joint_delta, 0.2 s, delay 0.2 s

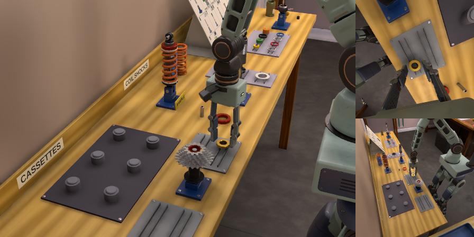R joints 29 40 6 125 -15 15 -90, 377 -154 43, 0 0 -100, 98 -17 0, 48. Torso joints 429. Base. Camera 68 949 806, 32 -79 -53, -93 -38 0

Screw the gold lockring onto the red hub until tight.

R492505491498518496529500 B500500500
